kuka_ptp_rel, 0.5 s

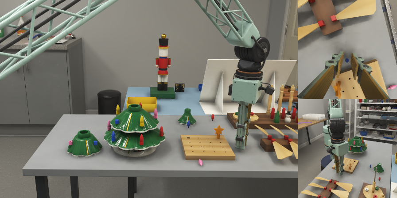R joints 23 53 77 0 50 60, 890 -366 35, 0 0 -100, -99 -12 0, 25. Torso joints 16. Base. Camera -134 -677 513, 78 55 -30, 58 -81 1

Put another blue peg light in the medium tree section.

PTP_REL {A1 0.00, A2 0.06, A3 -0.18, A4 0.00, A5 0.27, A6 0.00}
GRIP(0.0)
